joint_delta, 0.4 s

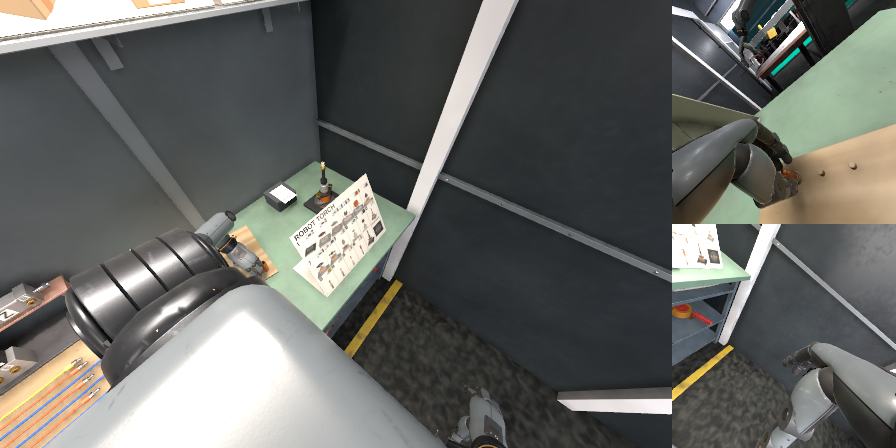R joints -48 17 -27 123 -22 -39 29, 287 -199 943, 0 1 -100, 100 0 0, 96, tips 17 -13 122, 29 106 123, 6 107 125, -18 107 121. L joints -13 43 14 52 89 -84 -136, 204 555 847, 10 -5 -99, -19 98 -6, 20, tips 17 -29 124, 25 -65 125, 6 -65 125, -13 -40 66. Torso joints 907. Base. Head 40 52. Camera 108 49 1655, 48 40 -78, 64 -77 0

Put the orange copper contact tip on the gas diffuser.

Rt500500500i500500500m500500500r500500500 L506499498490499501495497t500497500i500503500m500502500r500500500
